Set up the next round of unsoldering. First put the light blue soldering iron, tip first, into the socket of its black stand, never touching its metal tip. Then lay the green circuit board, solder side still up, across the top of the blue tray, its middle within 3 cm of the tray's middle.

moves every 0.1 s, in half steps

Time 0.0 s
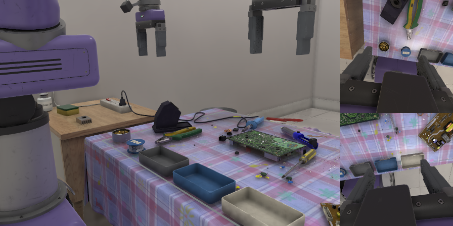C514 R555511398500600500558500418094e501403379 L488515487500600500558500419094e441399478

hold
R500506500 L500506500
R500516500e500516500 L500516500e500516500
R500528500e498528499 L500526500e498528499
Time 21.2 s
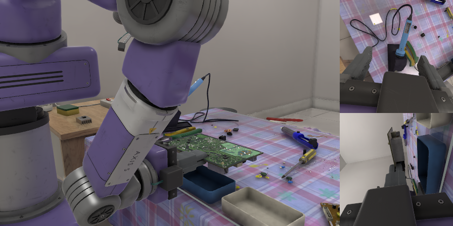C514 R516559388577503563498600498001e504492336 L499524518561578486501482402094e408428522

R471520469504498495500e452522456
R486516484e468518474
R493508494
R499502498
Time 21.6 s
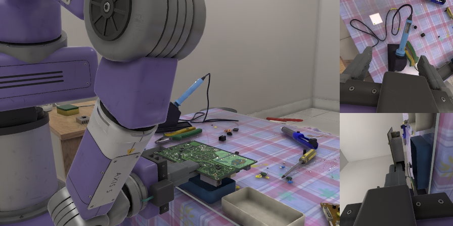C514 R512562384577500564500600500001e496495329 L499524518561578486501482402094e408428522

hold
hold
R502504501502500499500e493504496
R502508501e486508492
R500514500e484510491
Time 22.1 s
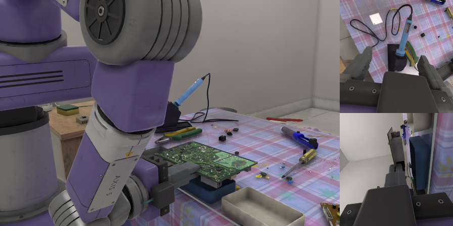C514 R512563384577500564500600500001e495496329 L499524518561578486501482402094e408427523

R500516500e484512491
R500516500e488512497
R500514500e496510501
R500510500e498508501
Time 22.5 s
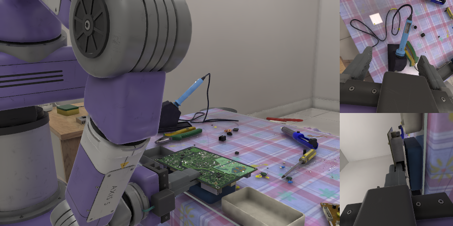C514 R512567384577500564500600500001e492499328 L499524518561578486501482402094e408428522

R502506501500500500517e498504501
hold
R500500500
hold
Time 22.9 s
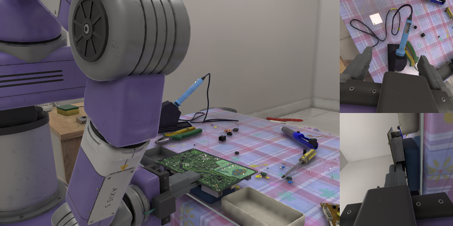C514 R512568384577500564500600500007e492499328 L499524518561578486501482402094e408427523

hold
hold
hold
hold
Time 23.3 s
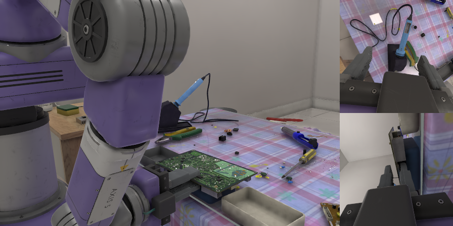C514 R512568384577500564500600500018e492500328 L499524518561578486501482402094e408427523

R498500499
R491500493
R485498487
R475496478
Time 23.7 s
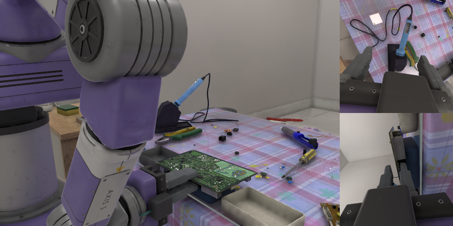C514 R510568382577500564500600500018e491500327 L499524518561578486501482402094e408427523

R470490475500500500540
R475466478500500500540e490472475
R483442485500500500540e488448461
R488430490500498500540e490438462
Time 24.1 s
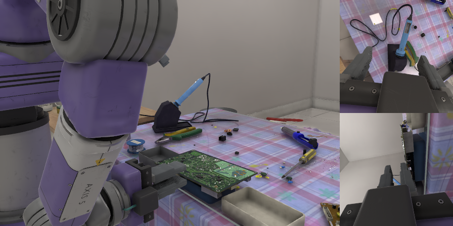C514 R505561378577500564500600500025e488494321 L499524518561578486501482402094e408428523

R490430493501498498540e501442475
R493448494501500498540
R495468496
R497484497
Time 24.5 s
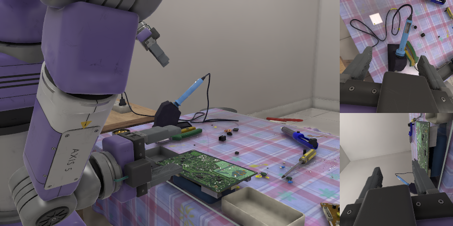C514 R503549377577500564500600500069e488484318 L499524518561578486501482402094e408428522

hold
hold
hold
hold
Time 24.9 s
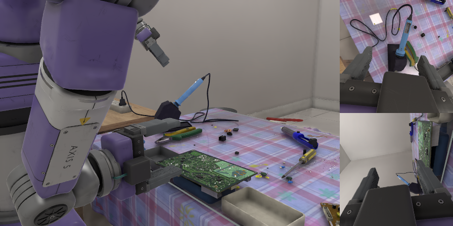C514 R503549376577500564500600500079e489483317 L499524518561578486501482402094e408428522

hold
hold
hold
hold
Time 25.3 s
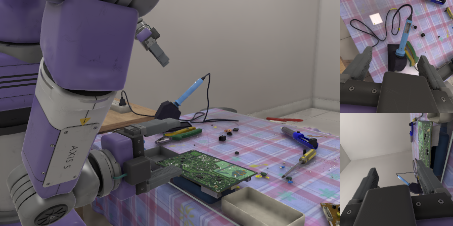C514 R503549376577500564500600500079e489483317 L499524518561578486501482402094e408428522

done
